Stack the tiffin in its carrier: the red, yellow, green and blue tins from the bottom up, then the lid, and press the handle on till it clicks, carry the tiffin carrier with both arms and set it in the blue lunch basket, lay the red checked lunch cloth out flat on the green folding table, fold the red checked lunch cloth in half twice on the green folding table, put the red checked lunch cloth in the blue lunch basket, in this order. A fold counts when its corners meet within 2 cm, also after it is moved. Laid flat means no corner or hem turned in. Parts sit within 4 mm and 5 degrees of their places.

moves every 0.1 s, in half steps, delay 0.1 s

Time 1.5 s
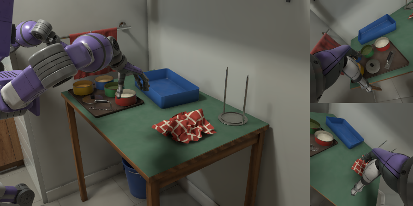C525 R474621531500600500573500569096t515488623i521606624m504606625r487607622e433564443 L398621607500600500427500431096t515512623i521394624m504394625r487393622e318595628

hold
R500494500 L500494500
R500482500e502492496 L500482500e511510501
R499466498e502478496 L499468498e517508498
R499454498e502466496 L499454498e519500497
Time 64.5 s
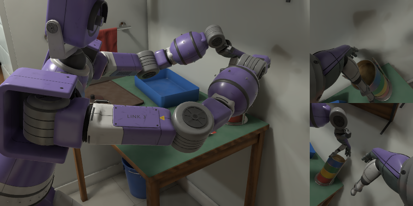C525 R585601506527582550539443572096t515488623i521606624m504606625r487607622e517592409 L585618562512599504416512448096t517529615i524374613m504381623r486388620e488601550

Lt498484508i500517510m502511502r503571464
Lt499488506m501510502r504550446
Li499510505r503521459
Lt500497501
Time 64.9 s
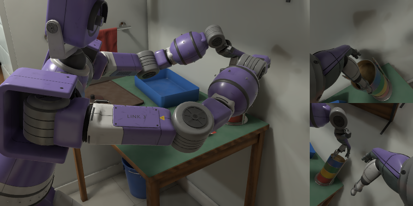C525 R585601506527582550539443572096t515488623i521606624m504606625r487607622e517592409 L585618562512599504416512448096t515513623i524391623m506393625r490460573e488601550

Lr500501494
L499500498t500493502i500503501m500503500r500499496
L482500492t500487502i500507501m500508500
L460498482t500484501i500512500m500511499e466510528
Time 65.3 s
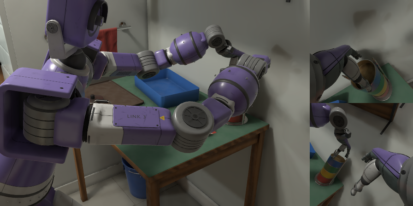C525 R585601506527582550539443572096t515488623i521606624m504606625r487607622e517592409 L584618561512599504416512448094t515507624i523399626m506397626r490460567e487601551

L431496473m500511500
L406496469498502501500t499491499m500512500
L391498476t499490500i501506499m501512500
L387502493t500486500i501511500m501512500
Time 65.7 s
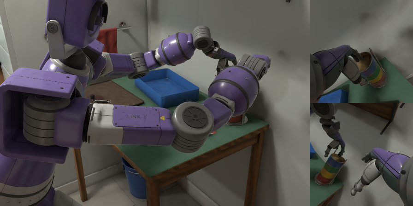C525 R585601506527582550539443572096t515488623i521606624m504606625r487607622e517592409 L567618555513599504415513448066t515492624i523409625m506412625r490459566e474604560

L384506514500502503500t500488500i500513500m500512500
L389508531t500497500i500513500m500511500e378452562
L405508538t500498500i500505500m500505500e385428554
L423506536t500498500i500505500m500503500
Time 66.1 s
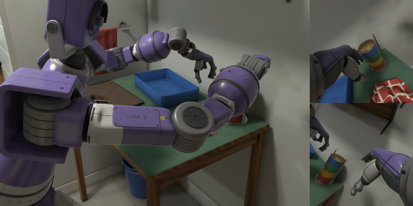C525 R585601506527582550539443572096t515488623i521606624m504606625r487607622e517592409 L545619560512599504415512449043t515483625i524425625m506426625r490459566e450596572

L434506531500502503500
L431506531500504503500t501491499i499506500m500506499r500500499e413320507
L426506534t500499500i500501500m500501500e422316484
L415506543498500501500
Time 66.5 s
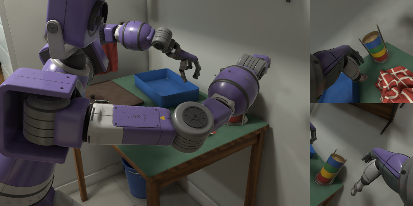C525 R585601506527582550539443572096t515488623i521606624m504606625r487607622e517592409 L531621566511599504414512451033t515476624i523429625m506429625r490459566e432564574

L403510548
L397512553498500501500
L395514553498502501500r500500501
L396518552500502503500
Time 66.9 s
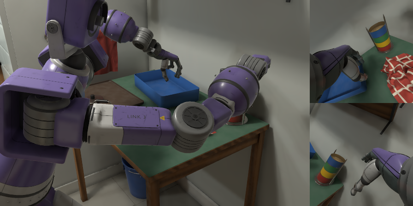C525 R585601506527582550539443572096t515488623i521606624m504606625r487607622e517592409 L510623576511599503414511451037t515479624i524427625m506427625r490459566e416545565

L398520550500502503500
L396522552
L398522550
L399524549500502503500
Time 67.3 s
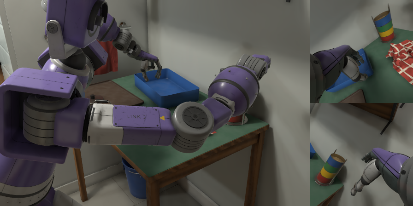C525 R585601506527582550539443572096t515488623i521606624m504606625r487607622e517592409 L488628587510599503413510452037t515479624i524427625m506427625r490459566e406537556

L399526549
L400528550500502503500
L398530550
L398530550500502503500
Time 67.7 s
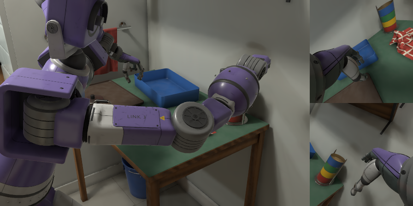C525 R585601506527582550539443572096t515488623i521606624m504606625r487607622e517592409 L468633597509600503412509453037t515479624i524427625m506427625r490459566e404533552

L399532549
L401532548
L401534548500500503500
L399534549500502503500
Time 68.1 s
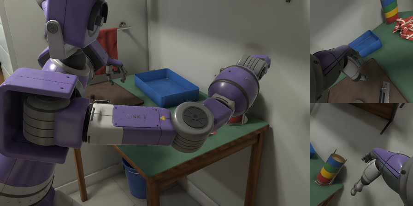C525 R585601506527582550539443572096t515488623i521606624m504606625r487607622e517592409 L447640606508600503412508454037t515479624i524427625m506427625r490459566e403536554

L400536550
L403534548
L403534548501500502500
L412530543501502502500e483554520
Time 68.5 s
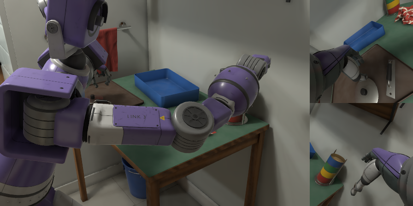C525 R585601506527582550539443572096t515488623i521606624m504606625r487607622e517592409 L426647616508600503411508455037t515479624i524427625m506427625r490459566e402545559

L431524534e483548515
L456516523500500503500
L480508510
hold
